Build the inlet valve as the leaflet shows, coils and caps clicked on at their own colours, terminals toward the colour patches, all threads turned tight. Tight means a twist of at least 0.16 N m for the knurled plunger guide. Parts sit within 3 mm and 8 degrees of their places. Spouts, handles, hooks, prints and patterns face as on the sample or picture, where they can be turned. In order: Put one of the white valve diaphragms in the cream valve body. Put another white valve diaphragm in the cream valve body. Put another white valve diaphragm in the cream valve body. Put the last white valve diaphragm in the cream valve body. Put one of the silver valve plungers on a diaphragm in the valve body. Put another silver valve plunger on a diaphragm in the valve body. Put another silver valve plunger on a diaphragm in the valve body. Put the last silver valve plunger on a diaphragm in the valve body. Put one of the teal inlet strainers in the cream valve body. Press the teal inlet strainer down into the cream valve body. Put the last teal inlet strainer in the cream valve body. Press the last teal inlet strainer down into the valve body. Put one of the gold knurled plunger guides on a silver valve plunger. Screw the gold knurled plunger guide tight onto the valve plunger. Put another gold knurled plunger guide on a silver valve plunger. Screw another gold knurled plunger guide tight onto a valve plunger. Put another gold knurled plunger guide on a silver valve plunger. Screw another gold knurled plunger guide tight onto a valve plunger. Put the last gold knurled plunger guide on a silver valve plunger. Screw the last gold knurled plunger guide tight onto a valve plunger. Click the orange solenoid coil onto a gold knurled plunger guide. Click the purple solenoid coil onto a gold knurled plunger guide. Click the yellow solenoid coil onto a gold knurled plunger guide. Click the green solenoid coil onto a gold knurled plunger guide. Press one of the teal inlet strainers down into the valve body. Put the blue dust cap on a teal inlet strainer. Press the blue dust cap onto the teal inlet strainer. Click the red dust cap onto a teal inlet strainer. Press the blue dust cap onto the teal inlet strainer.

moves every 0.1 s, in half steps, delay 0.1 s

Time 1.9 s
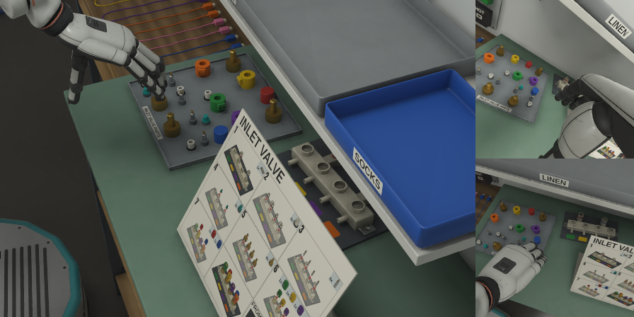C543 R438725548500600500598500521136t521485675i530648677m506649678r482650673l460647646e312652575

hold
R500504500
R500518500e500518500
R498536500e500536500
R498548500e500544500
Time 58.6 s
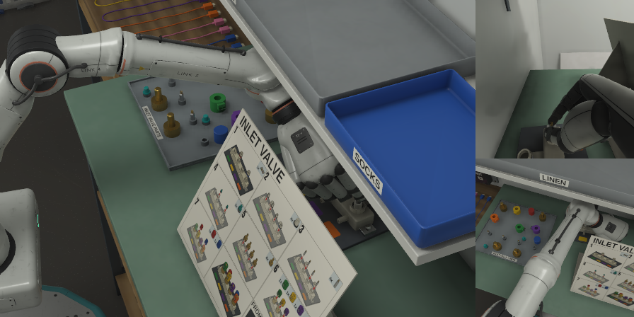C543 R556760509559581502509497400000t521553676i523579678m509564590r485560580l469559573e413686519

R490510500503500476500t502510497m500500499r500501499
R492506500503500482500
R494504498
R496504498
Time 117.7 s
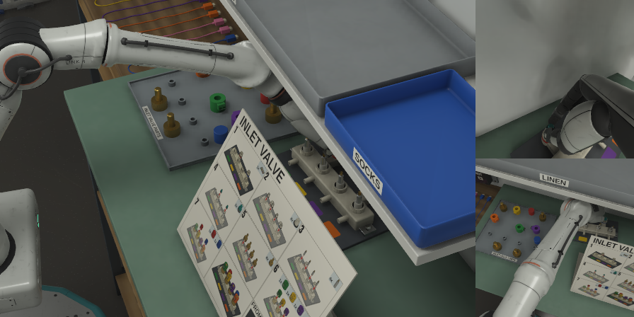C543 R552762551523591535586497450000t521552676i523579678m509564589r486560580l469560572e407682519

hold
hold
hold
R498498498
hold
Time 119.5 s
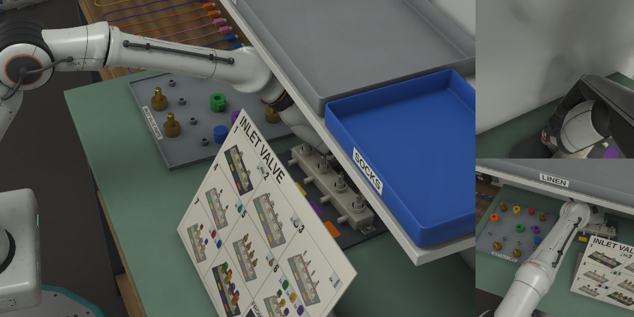C543 R552765550524591535586497449000t523553676i523579678m509564589r486561579l468559572e408683519

R498518498
R498518498
R498518498
hold
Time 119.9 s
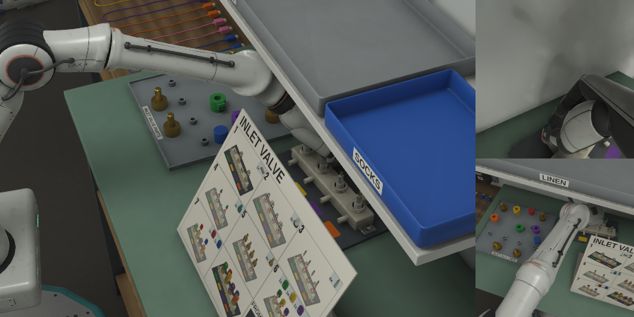C543 R552767550524590535586496449000t523552676i523579678m509564589r486561579l468559572e409683519

hold
R498506498
R498500498
R498498498t501523491
hold
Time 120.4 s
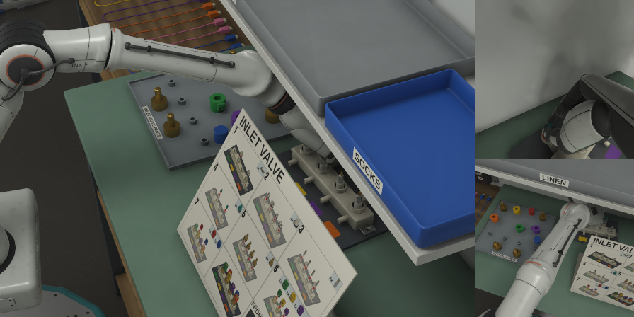C543 R552767550524591535586497449000t523552676i523579678m509564589r486561579l468559572e409683519

hold
R498500498500498502500t501512497i502488496
Rt501500500i500499500
R498500498500498500500t500499500i500501500
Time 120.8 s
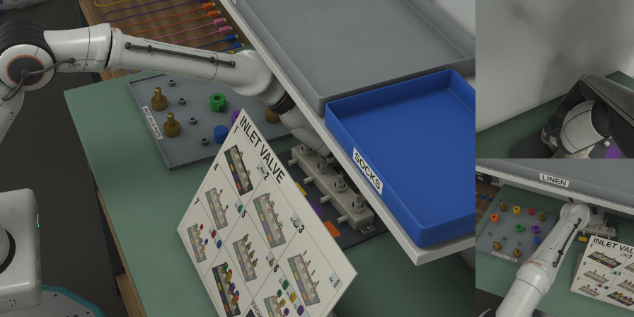C543 R552767550523591535586497450000t523552676i523579678m509564589r486561579l468559572e409683519

Rt500499500i500501500
R498500498500496500500t500498500i500502500
R498498500t500498500i500502500
R496488504498500498500t499491500i499510499m500497504r500500504l501498505
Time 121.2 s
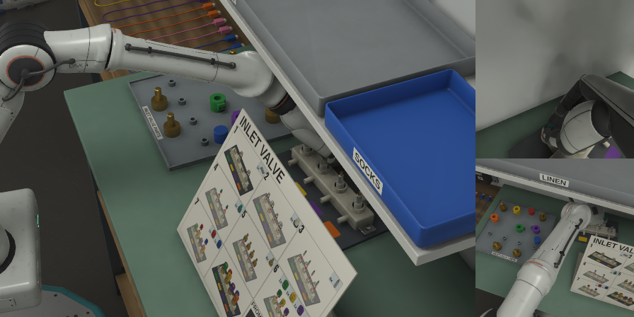C543 R552767550522591535588497452002t523549676i523582679m509564589r486561579l468559572e409683519

R490478508494504496500t498483500i498518499m500499505r500498505
R485474515486504495500t498484500i498517499m500499510r500497509l501498508
R483480519480506495500t499492500i499509500m500500507r500498507
R481486521476506497500m500500503r500500505l500500504
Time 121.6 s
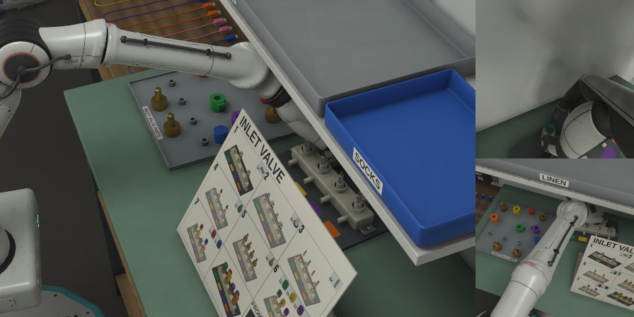C543 R550764552525592530587493450024t521534677i521598678m509562595r486558586l469557578e406682520

R479490521472504497500m499500503r500500503l501500502
R481494517474502497500i500499500r500500503l501500502
R483502513478502499500m500500503l501500502
R486508507484502499500m500500503r500499502l500499502
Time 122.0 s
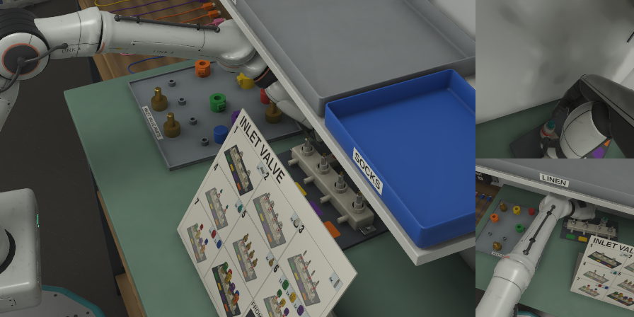C543 R546762555528595509584480450028t521532677i521601678m509562601r486558592l470556583e404682526

R490510504490502498500m500500503
R494510500m500500503
R496510498l501500500
R496514500
